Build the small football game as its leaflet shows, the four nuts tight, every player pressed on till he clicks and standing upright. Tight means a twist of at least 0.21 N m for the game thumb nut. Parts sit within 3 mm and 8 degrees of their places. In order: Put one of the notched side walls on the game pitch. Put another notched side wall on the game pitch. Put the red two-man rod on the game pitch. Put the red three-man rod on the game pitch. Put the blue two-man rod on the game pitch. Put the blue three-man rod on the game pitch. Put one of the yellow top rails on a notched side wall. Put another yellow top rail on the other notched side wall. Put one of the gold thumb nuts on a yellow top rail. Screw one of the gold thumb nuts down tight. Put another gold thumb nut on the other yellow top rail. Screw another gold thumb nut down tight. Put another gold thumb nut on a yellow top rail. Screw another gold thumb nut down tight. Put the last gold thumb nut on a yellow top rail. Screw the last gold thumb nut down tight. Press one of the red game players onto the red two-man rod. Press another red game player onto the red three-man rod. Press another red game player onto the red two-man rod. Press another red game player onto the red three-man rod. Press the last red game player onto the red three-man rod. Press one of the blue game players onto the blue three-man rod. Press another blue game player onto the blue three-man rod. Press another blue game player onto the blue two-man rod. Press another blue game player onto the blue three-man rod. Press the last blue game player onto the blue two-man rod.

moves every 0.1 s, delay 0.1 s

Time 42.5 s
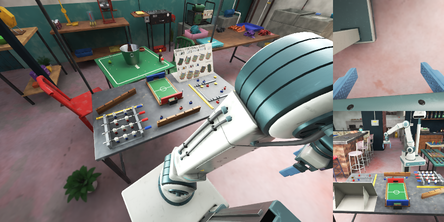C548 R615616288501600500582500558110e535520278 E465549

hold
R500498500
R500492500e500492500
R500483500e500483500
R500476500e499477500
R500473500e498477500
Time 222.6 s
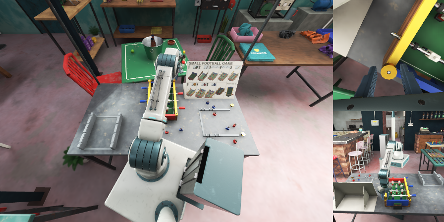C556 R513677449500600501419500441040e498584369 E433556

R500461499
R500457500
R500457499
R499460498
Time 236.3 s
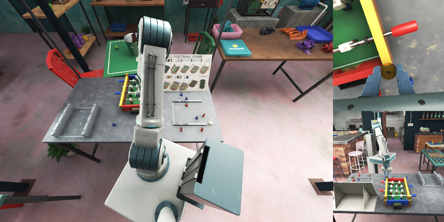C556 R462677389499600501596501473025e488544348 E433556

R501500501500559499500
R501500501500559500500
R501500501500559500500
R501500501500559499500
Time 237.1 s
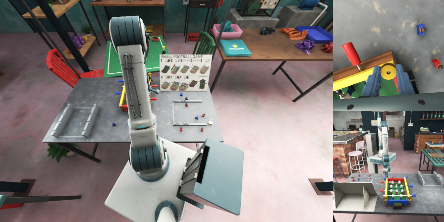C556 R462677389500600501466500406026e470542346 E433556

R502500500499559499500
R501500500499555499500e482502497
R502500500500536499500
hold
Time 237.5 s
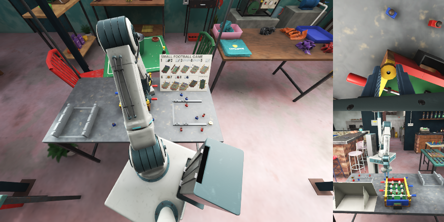C556 R462677389500600500410500457026e462542344 E433556

R502500501
hold
hold
R500500500500500500500
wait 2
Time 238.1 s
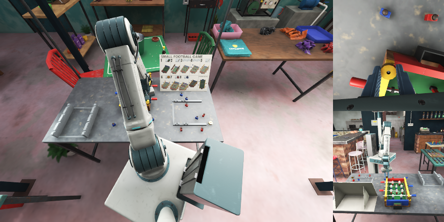C556 R462677389500600500407500463025e462542344 E433556

hold
R500500500500500500500
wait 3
R501500500500490500512
R501500501500479500500
R501500501500462500500
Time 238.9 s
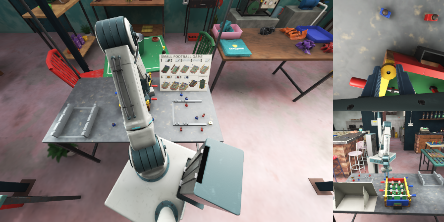C556 R462677389500600500409500459025e462542344 E433556

R501500500500448500500
R500500500500440501500e524499504
R500500500500439501500
R500500500500439501500
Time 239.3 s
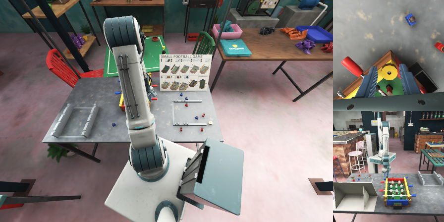C556 R463677389500600500452500412037e468542345 E433556

R499500499500439500500e524501504
R499500499500439500500
R500500500500439501500
R500500500500439501500
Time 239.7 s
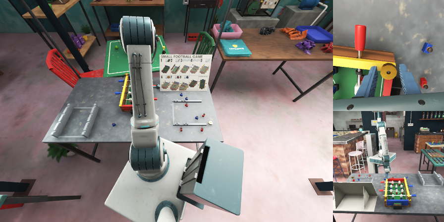C556 R462677389500600500536500407037e478542347 E433556

R500500500500439501500
R500500500500439500500
R500500500500439500500e526507504
R500500500500438500500
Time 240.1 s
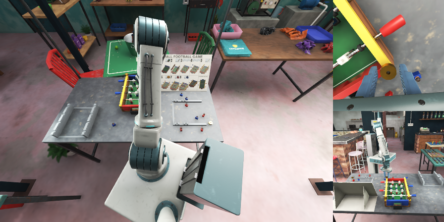C556 R462677389500600500594500466037e486544348 E433556

R501500500500439501500
R500500500500439501500
R499500500500439500500e525511503
R499500500500438500500
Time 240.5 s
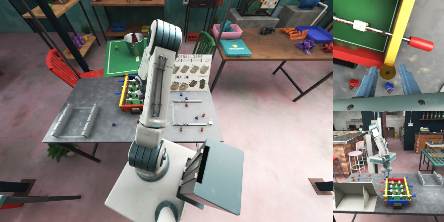C556 R463677389500600500587500549037e497547349 E433556

R500500500500439500500
R500500500500439501500
R500500499500439500500e524515503
R500500500500438500500
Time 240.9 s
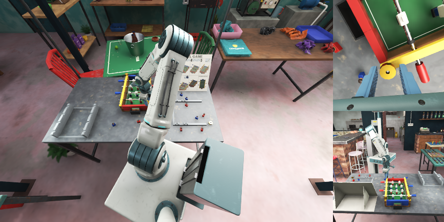C556 R462677389500600500519500598037e506552351 E433556

R500500500500438500500
R500500500500439501500e520515502
R500500500500439501500
R500500500500439501500e519517502
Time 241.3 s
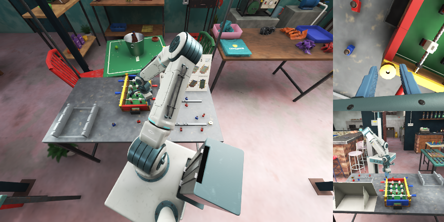C556 R462677389500600500438500578037e515558352 E433556

R500500500500444500478
R500500500500471500500
R500500500500503500500
R500500500500534500500e493492499
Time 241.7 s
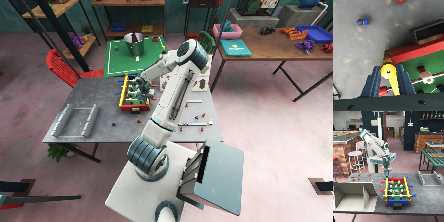C556 R462677389500600500402500520026e521563352 E433556

R500500499500552500500
R500500499500560499500e483486499
R499500499500562499500
R499500500500562499500
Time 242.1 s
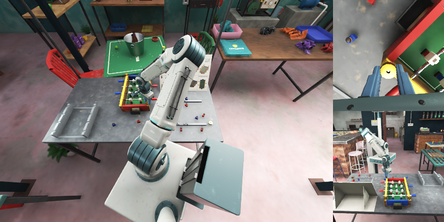C556 R463677389500600500432500573025e516559352 E433556

R499500500500562499500e479486499
R499501500500561499500
R499501500500561500500
R499501501500562500500
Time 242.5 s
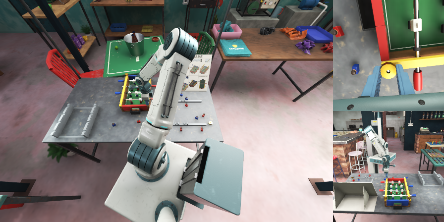C556 R462677389500600500511500599025e508553351 E433556

R499501501500562500500e477489497
R500501501500562500500
R500501501500561500500
R500501501499561499500e476492498
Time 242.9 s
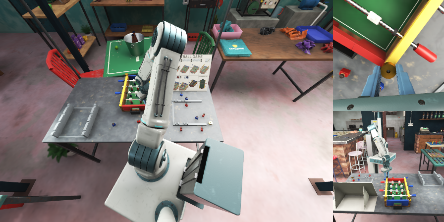C556 R462677389500600500583500556025e498548350 E433556

R500501501499562499500
R500501502500562499500
R500501502500562499500e476494497
R501501502500562499500
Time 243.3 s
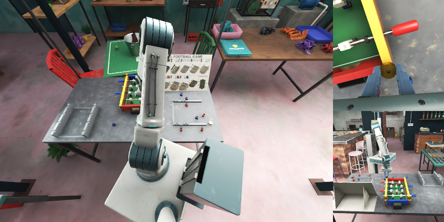C556 R462677389500600500597500474025e488544349 E433556

R501501501500562499500
R501501501500561499500
R502501501500561499500e478498497
R502501501500562499500
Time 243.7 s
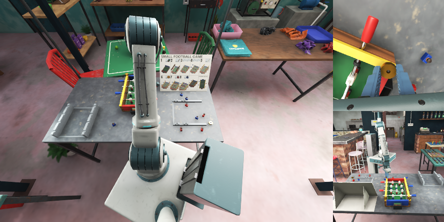C556 R462677389499600500543500410025e479542347 E433556

R502501501499562499500
R502501500499562499500
R502501500499562499500e477501497
R502501500499562499500
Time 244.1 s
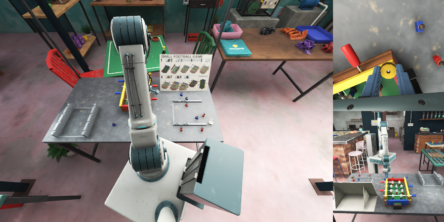C556 R462677389499600500459500409025e470542345 E433556

R502501500499557499500
R502500500499537499500
R502500500499516499500
hold
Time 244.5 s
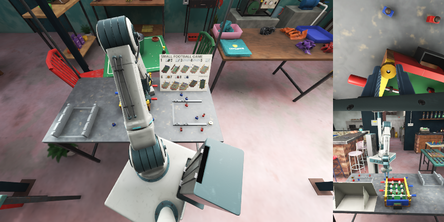C556 R462677389499600501408499460025e462542344 E433556

hold
R500500500500500500500
hold
hold
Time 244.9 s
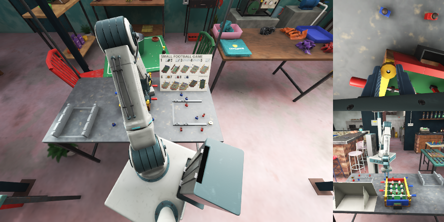C556 R462677389499600500407499463025e461542344 E433556

hold
R501500500500490499512
R502500500500479499500
R502500500500462500500
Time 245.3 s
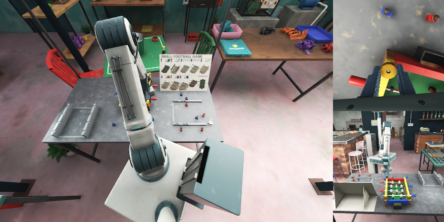C556 R462677389500600500410500456038e461542344 E433556

R501500499500448500500
R500500500500440500500e524499504
R499500500500438500500
R500500500500439501500
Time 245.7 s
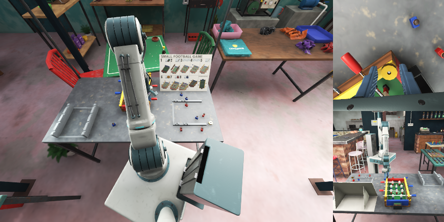C556 R463677389500600500462501407037e468542345 E433556

R500500499500439501500
R499500500500439501500
R500500500500438500500e524503504
R500500500501438500500
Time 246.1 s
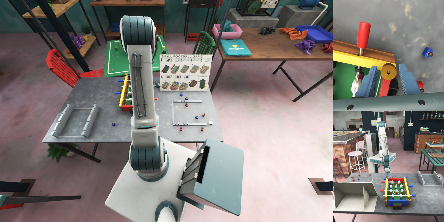C556 R462677389500600501546501411037e477542346 E433556

R500500500501439501500
R500500500500439501500
R500500500500439500500e527507504
R500501500500439500500
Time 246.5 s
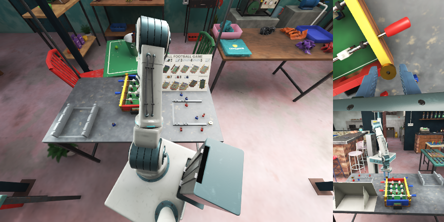C556 R463677389499600501597501477037e487544348 E433556

R500500499500439500500
R499500500500439500500
R499500500501439500500e527511503
R500500500500438501500
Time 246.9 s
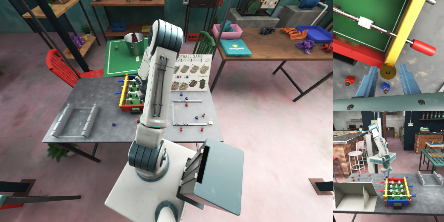C556 R462677389499600500581501559037e497547349 E433556

R501500499500438501500
R500500500500439500500
R499500499501439500500
R499500500501439500500e522515503
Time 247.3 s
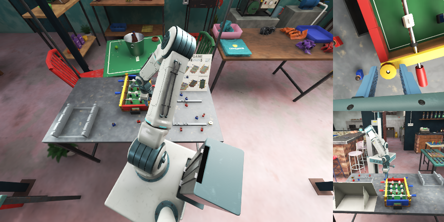C556 R462677389499600500508500600037e507552351 E433556

R500500500500438500500
R500500500500438500500
R500500500500438501500e519516502
R500500500500439501500
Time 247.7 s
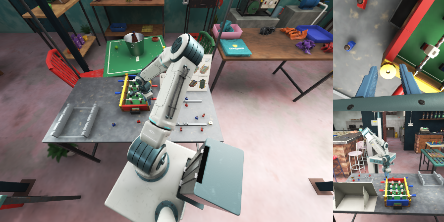C556 R462677389500600500429500571037e515558352 E433556

R500500500501444501478e516516502
R499500500501471500500
R500501499500504500500
R500501500500534500500
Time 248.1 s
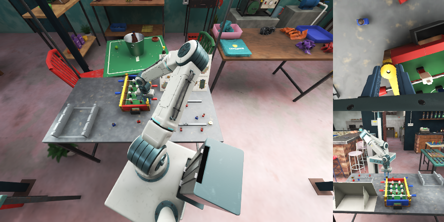C556 R462677389500600500402500521026e521564352 E433556

R500501500500552500500e487488498
R500501500499561500500
R500501500499562500500
R500501500499562500500e480485499
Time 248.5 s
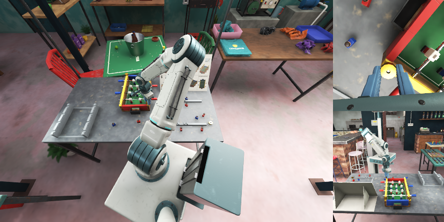C556 R462677389499600500439499579025e517559352 E433556

R499501500499562499500
R499501500499562499500e479487499
R499501500499562499500
R500501500499562500500
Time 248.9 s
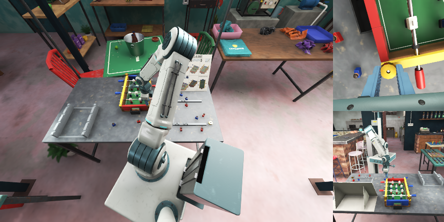C556 R462677389499600500521500598025e508553351 E433556

R500501501499561500500e476489498
R500501501499561500500
R500501501499562500500e476491498
R500501501499562499500
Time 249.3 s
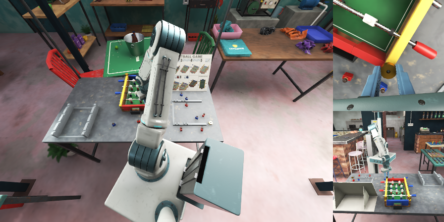C556 R462677389498600501588501548025e498548350 E433556

R500501501499562499500
R500501501500562499500e476494497
R501501501500562499500
R501501501500561500500
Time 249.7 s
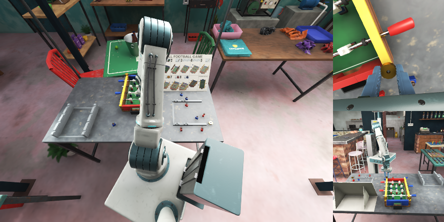C556 R462677389499600501593501464025e488544348 E433556

R501501501500561500500
R501501501499562499500
R501501501499562499500
R501501501499562499500e478499498
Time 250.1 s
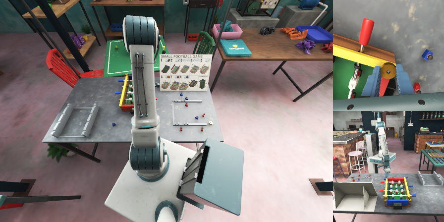C556 R462677389499600501534501406025e479542347 E433556

R502501501500561499500
R502501501500561499500
R502501500499562499500
R502501500499562499500
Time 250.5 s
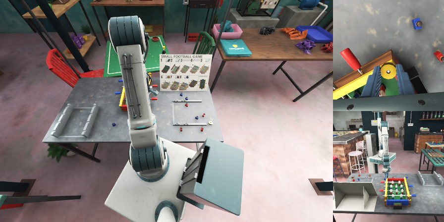C556 R462677389500600501451500413025e470542346 E433556

R502501500499558500500e481502498
R502501500500537500500
R502501500500515500500
hold
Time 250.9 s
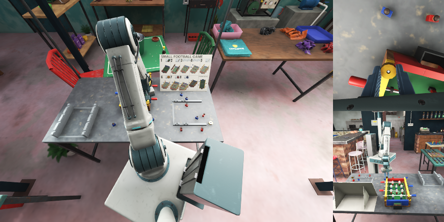C556 R462677389499600500408500461025e462543344 E433556

hold
R500500500500500500500
hold
hold
hold
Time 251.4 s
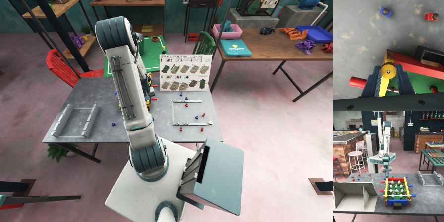C556 R462677389499600500407500462025e461543344 E433556

R501500500500491500512
R502501500500479500500
R502501500500462500500
R500500500500448500500
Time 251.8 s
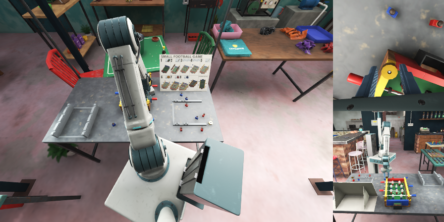C556 R463678389500600500416500446037e463543344 E433556

R499499500500440500500e521499503
R500500500500439500500
R500500500501439500500
R500500500501439500500e523501504
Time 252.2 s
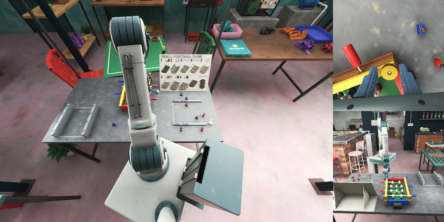C556 R463678389500600500483500401037e470542346 E433556

R500500499500439500500
R500500500500439500500
R500500500500439500500
R499500500500439500500e526505504
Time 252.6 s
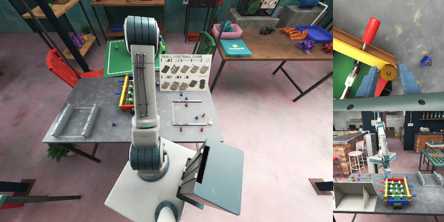C556 R462678389500600501564501423037e479543347 E433556

R500500500500439500500
R500500500500439500500
R499500500500439500500
R499500499500439500500e528509504
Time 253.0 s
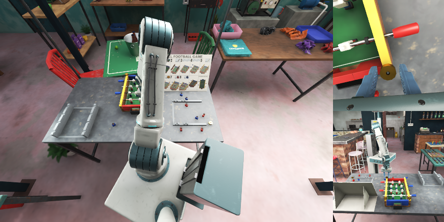C556 R462678389500600501600500498037e489545348 E433556

R500500500500439501500
R501500500500439501500
R500500500500438500500
R499500500501438500500e524513503
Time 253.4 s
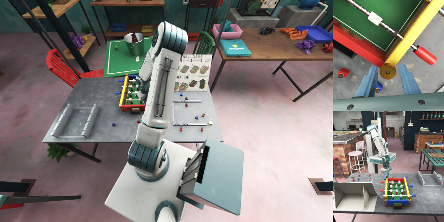C556 R462678389499600501567501575037e500549350 E433556

R500500500501439500500
R501501499500439500500
R500500499500439500500e522516503
R499500500500439500500
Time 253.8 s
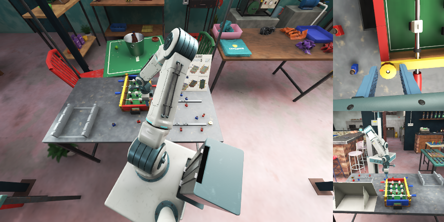C556 R463678389499600500487500599037e509554351 E433556

R500500500501439500500e521517502
R500500500501438500500
R500500500500438500500
R500500500500444500478e515515502
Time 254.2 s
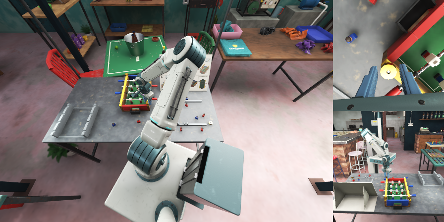C556 R463677389499600500416500554037e518560352 E433556

R500500500500471500500
R500501499500504500500
R500501500500534500500
R500501499500552500500e487487499
